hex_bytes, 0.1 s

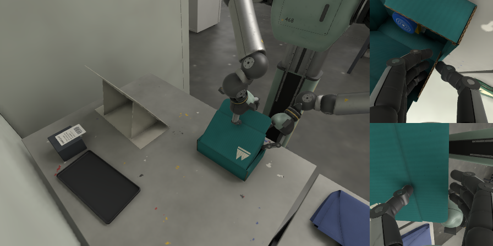R 225 577 624, 35 85 39, 58 -52 63, 65, tips 0 -42 145, 23 40 147, 0 40 147, -23 40 147. L 293 668 539, -69 61 -40, 70 42 -57, 9, tips 0 16 144, 23 -7 146, 0 -11 147, -23 -14 147. Base. Camera 1583, -2 71 71, 100 3 0

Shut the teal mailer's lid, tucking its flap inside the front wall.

800800800800800800798800800800800800800800800800800800800800800800800800800BE180082A8018007EF8018008008008007E47FF800800800
